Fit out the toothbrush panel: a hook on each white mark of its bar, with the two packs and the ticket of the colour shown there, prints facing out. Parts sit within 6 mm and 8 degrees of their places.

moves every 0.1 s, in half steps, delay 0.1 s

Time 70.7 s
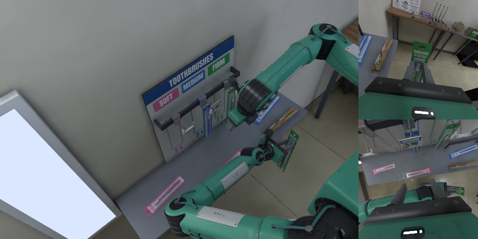C553 R529709402482596523579500562064e607669451 L590766413581537546553489416022e480725325

L569478531523482483500e534486570
L562476532522480485500e540492564
L562474532522476485500e550516549
L556470532522472485500e554530536
L547468532519470485500e556540524
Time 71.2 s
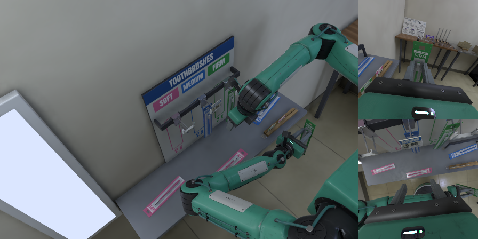C553 R529710402482596523579500561064e607669451 L608760423575512565566497425022e491725341

L536466532517468486500
L529466530517468489500
L519466529516466490500
L508468528513464490500
L495470527509464492500
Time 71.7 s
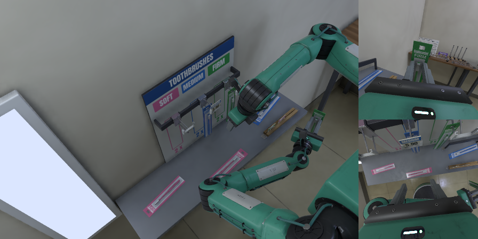C553 R529709402482596523579500562064e607669451 L617752432553492584585499447022e506736346

L488472525507464493500e542528501
L481474524506462494500e541524502
L473476521503462494500e541532491
L463478519501462496500e540538481
L456482518499462496500
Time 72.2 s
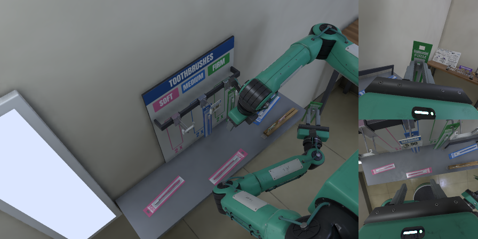C553 R529710402482596523579500562064e607669451 L613746439521485596597496478022e518745345

L449484516497462497500
L442486514494460497500
L436490511493462498500
L429490510492464500500
L419492508490462498500
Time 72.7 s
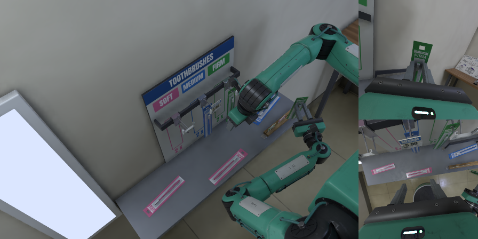C553 R529709402482596523579500562064e607669451 L598742443486489598599493513022e526751342

L412492504489462497500e500502497
L405492502489464497500
L398488501487464498500
L391486499487464498500
L388484496487466498500
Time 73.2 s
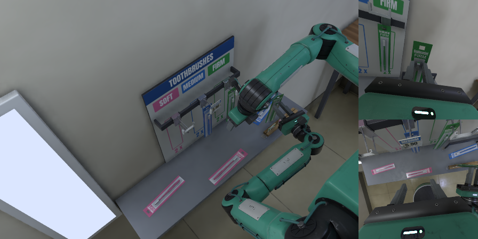C553 R529710402482596523579500562064e607669451 L571740445452501587587495548022e524752340

L388480496489470497500
L395476495492474497500
L412476493494478497500
L435480493496484499500
L465488495499492499500
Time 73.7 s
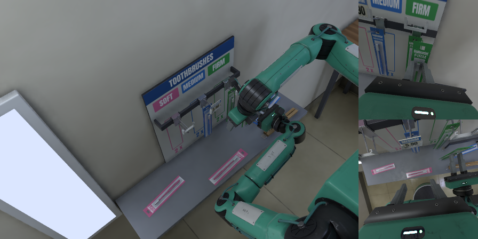C553 R529710402482596523579500562064e607669451 L546736444433509574574498567022e519751338

hold
L500496497500498500500
hold
L501498499
hold
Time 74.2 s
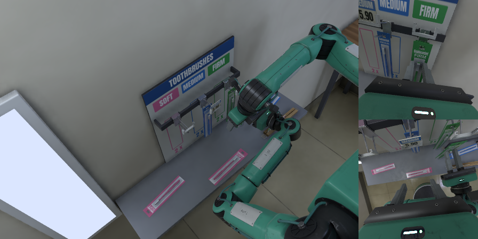C553 R529709402482596523579500562064e607669451 L541734443430510571571498570022e517750338

hold
R499500496 L499500496
Le492494500
hold
R500498497
hold
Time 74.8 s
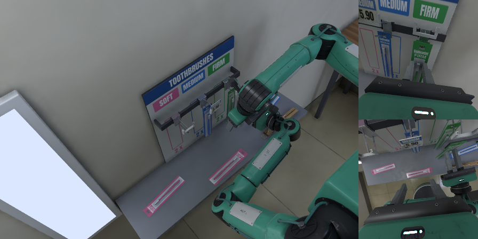C553 R528710402482596523579500561064e607669451 L541734443430510571571498570022e516749338

L500498500500502500500
L493502507
L486504514497502500500
L483504519497502500500
L483502522
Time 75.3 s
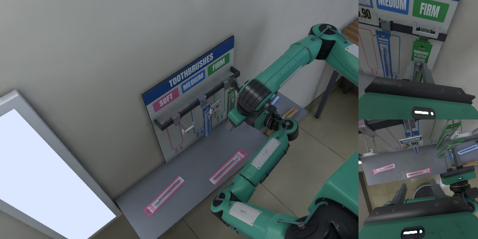C553 R528710401482596523579500561064e607669451 L539735445431511572572499569022e516749338

L483502522
L484504521
L491502511
hold
hold
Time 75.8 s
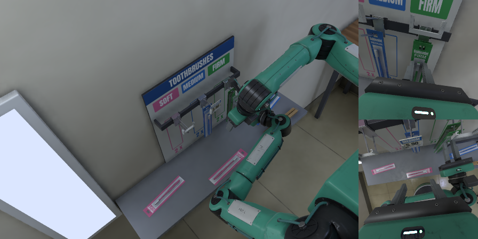C553 R528710402482596523579500561064e607669451 L535736450432511572572499569022e514747340

L500498497500500500497
R501498499 L500498497500500500513
R507492510499496501500
R515482527496490501497
R526474550496484501500
R535468569493476501497
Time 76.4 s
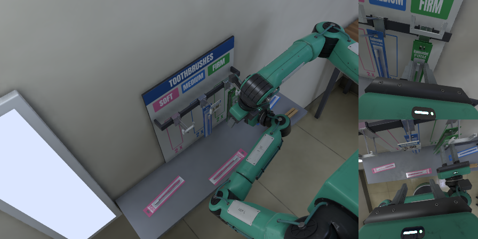C553 R530707405480596520576502565061e610669453 L534736450432511572572499569035e514747339

R545470582492470500500
R551478584493466501497
R554488584496464499500 L510500487
R555498580497464497497 L523502469
R558506578499464496500 L529506455500496497500
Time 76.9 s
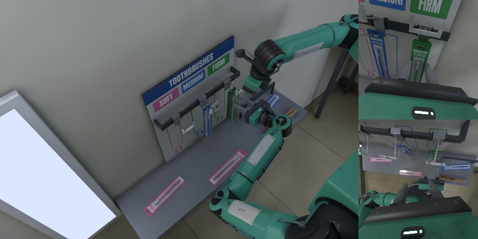C553 R542702428476597508554506584052e635670462 L536737449432511572572499569035e515748339

R561514575499464496497 L528506451499490493500
R561524572500462494500 L517512451499484487500
R558532569502464493497 L498520452498478480500
R557540565503464492500 L480528447498474472500
R554548559506464492497 L466532444499472470500
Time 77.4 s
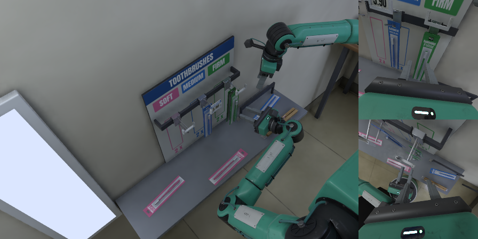C553 R557708448479598500523505597046e657676464 L540741437425521562562492578035e521753335

R551556553506464492500 L454536441499474470500
R549562548506464492497 L447538440499476470500
R543570545507464490500 L439544439499478467500
R537574542507464490497 L432544441499478467500
R532580536509464489500 L426544441499478467500
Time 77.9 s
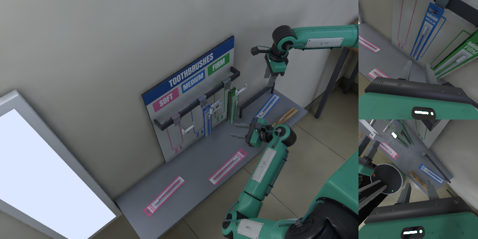C553 R570725463487599499490499600037e669682463 L527752422422544545539477589035e523760324

R528584532510464490500 L423544441501478466500
R522588526510466490500 L422542442501480466500
R515592522510466490500 L419540442499480467500
R508598520510464490500e484528498 L416540442499480467500
R501600516510464490497e479530498 L416540445502480468500
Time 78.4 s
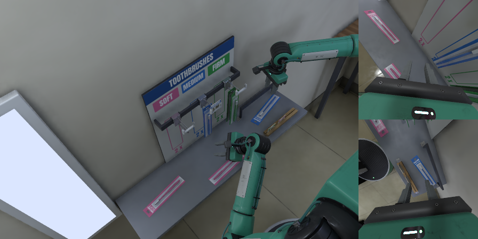C553 R575749471495600504459494591037e672689462 L506764406432567532513469594035e520764308

R497600511511466492500e473532498 L418538446502478468500
R493602507511468492500 L416536445499478467500
R489598505511468492500 L416532447499478467500
R484594504510470493500 L416530450501476469500
R484578501509476495500 L416530450499476470500
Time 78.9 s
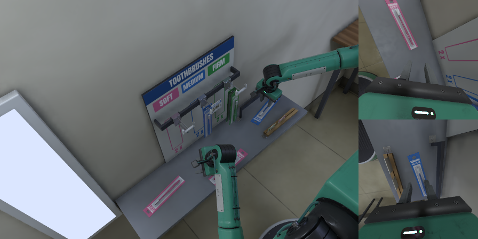C553 R573777475501599513433491573034e665698461 L484773392450584521485468593035e517765296

R487556498506482497500 L418528449499476470500
R492530497504490499500 L419526450499476470500
L419524453499474473500
L417524455499472473500e483490511
L417524455499472473500e481488515
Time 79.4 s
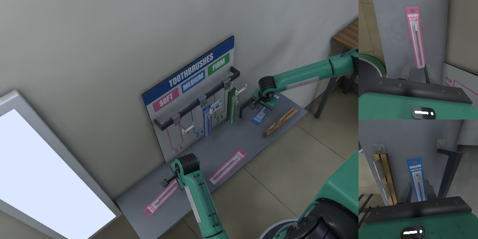C553 R571788475501598517425490565034e659704459 L462781379471595512456476587035e512763292

L417524455499470476500e476484518
L419522456498470480500e470482518
R501498499 L434520463498476483500
L450514474499482487500
L471506484500488494500
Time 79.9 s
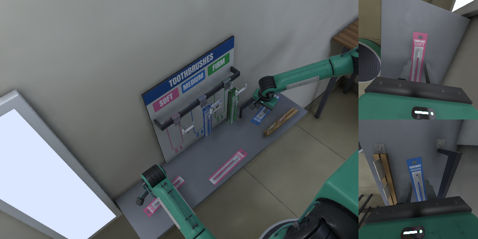C553 R571788475501598517425489565034e659704459 L442788368490599506433488573035e506760295

L489500491
hold
hold
hold
hold
hold
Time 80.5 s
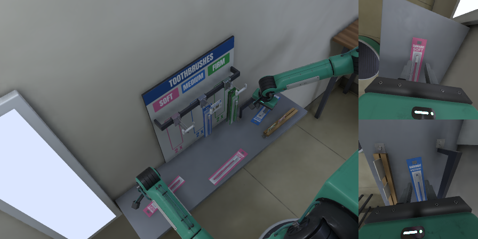C553 R571787475501598517425489565034e659704459 L439789367491599506430489570035e504758296

L503498500
hold
hold
R501502499
R500514500
R500530500
